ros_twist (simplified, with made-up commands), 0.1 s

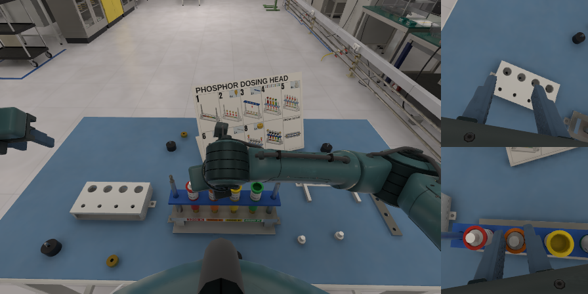R 411 17 198, 48 12 -87, 24 -97 0, 24. L 433 400 304, 51 8 -86, 17 -99 1, 45. Base. Head 0 45. Camera 111 0 610, 71 0 -70, 0 -100 0

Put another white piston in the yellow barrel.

right_twist: {linear: {x: -0.063, y: -0.033, z: 0.059}, angular: {x: 0.00, y: 0.00, z: -0.05}}
right_gripper: {position: 0.024}
left_twist: {linear: {x: 0.000, y: 0.000, z: 0.000}, angular: {x: 0.00, y: 0.00, z: 0.00}}
left_gripper: {position: 0.045}
cmd_vel: {linear: {x: 0.000, y: 0.000}, angular: {z: 0.00}}
head: {pan: 0.00, tilt: 0.00}
